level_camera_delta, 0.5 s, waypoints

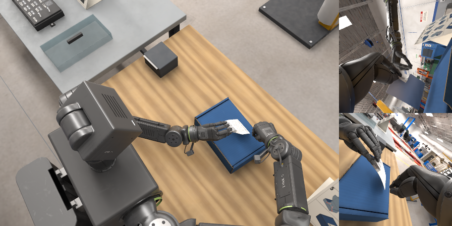R 271 1065 425, -6 98 20, -24 -20 95, 0, tips 12 35 104, 18 43 106, 3 41 105, -10 42 102, -23 44 92. L 176 1070 442, 90 28 33, -41 80 43, 0, tips 11 -39 103, 18 -38 104, 3 -43 105, -10 -36 101, -23 -39 92. Base. Camera 2034, -4 90 44, 100 4 0

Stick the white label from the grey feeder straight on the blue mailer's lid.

R500500500t501504499i499497499m500499500r500501500l500500500 L501534503509501498501t511487495i499507497m501512493r500500500l500500500 B500500500
